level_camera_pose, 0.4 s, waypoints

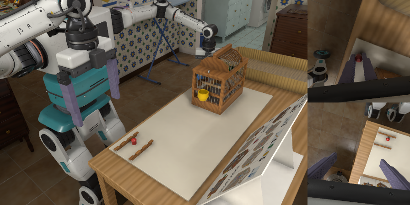R -163 350 522, 0 100 0, 54 0 84, 128. L 258 645 1201, 0 100 -1, 98 0 -21, 20. Base. Camera 670, -3 55 83, 100 5 0
R459588380500600500554500584128 L565661550500600499598500479020 B500500500

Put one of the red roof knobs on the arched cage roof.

L564623545500600500598500479000
